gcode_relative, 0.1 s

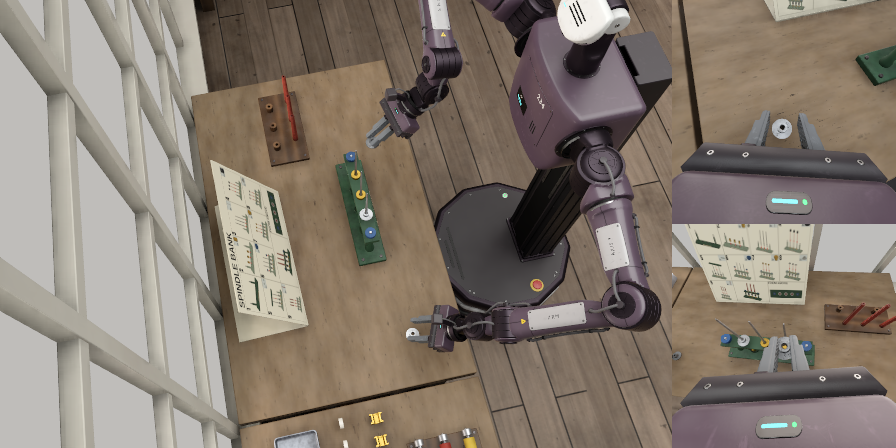R 498 -73 286, 70 12 -70, 17 -99 0, 15. L 489 385 52, 64 -29 -71, -41 -91 0, 39. Base. Camera 745 768 1744, -6 -39 -92, -98 21 -2

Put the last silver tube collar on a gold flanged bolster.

T1 G91 G1 X6.9 Y1.2 Z-0.7 A0.0 B0.0 C0.0 S0.0
T2 G91 G1 X0.0 Y0.1 Z-11.3
